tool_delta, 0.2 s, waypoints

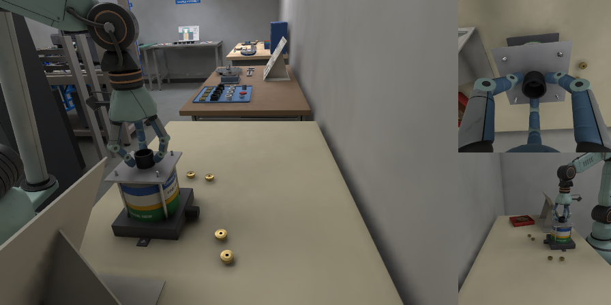R -197 259 489, -1 100 0, 67 0 74, 42, tips 0 -29 146, 24 14 146, -26 14 146. Base. Camera 431, -2 47 88, 100 5 0

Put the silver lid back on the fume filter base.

R500507474500500488494t500506499i495497499m506497499 B500500500
